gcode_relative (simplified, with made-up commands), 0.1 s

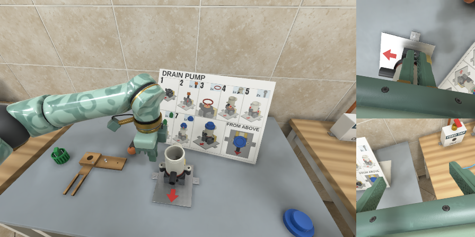R 433 -422 389, 77 -8 -64, -8 -100 3, 110. L 468 124 112, -1 1 -100, 100 2 -1, 8. Base. Head 8 39. Camera 193 11 487, 77 10 -63, 13 -99 0

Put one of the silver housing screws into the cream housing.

T2 G91 G1 X-0.4 Y-4.4 Z1.7 A-0.1 B-0.1 C-0.3 S0.0
